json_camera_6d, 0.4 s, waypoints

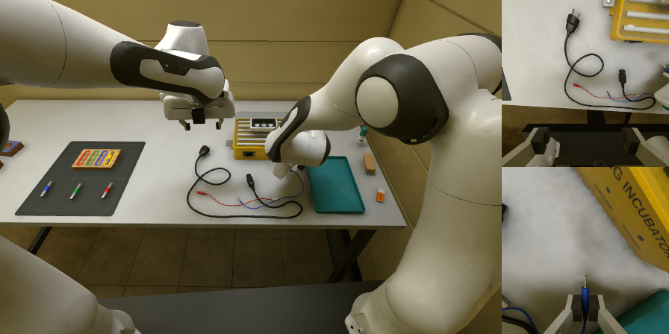R 144 3 949, -15 59 79, 63 -56 54, 7. L -146 -126 763, 0 69 72, 100 -5 4, 80. Camera 735, 0 -69 -72
{"right": {"position": [0.144, 0.003, 0.949], "rotation": [-0.760, -0.582, 0.289, 0.632, -0.558, 0.538], "gripper": 0.007}, "left": {"position": [-0.146, -0.126, 0.763], "rotation": [-0.063, -0.722, 0.689, 0.998, -0.045, 0.044], "gripper": 0.080}}

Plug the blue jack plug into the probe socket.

{"right": {"position": [0.122, -0.014, 0.939], "rotation": [-0.502, -0.690, 0.521, 0.863, -0.365, 0.348], "gripper": 0.000}, "left": {"position": [-0.146, -0.126, 0.763], "rotation": [-0.063, -0.722, 0.689, 0.998, -0.046, 0.043], "gripper": 0.080}}
